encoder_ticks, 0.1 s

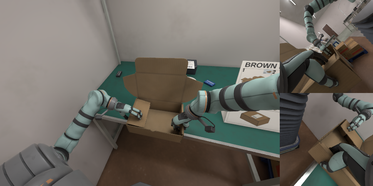R joints 127 13 -135 83 -6 34 84, 454 65 815, 9 -20 -98, -34 91 -22, 4, tips 15 32 103, 21 48 103, 4 48 101. L joints 2 39 20 118 129 -97 -27, 377 280 850, 15 -41 -90, -32 84 -44, 57, tips 13 -2 105, 18 -71 105, 4 -73 105. Torso joints 189. Base. Head 34 35. Camera 167 50 1312, 56 45 -69, 54 -83 -11
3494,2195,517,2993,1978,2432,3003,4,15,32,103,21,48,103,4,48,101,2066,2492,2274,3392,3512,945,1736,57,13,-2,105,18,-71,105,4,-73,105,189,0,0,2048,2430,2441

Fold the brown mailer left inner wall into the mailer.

3493,2193,515,2990,1977,2435,3003,0,17,65,82,16,31,95,4,37,95,2076,2518,2251,3404,3470,936,1776,40,13,-6,105,18,-67,105,4,-73,105,189,0,0,2048,2429,2441
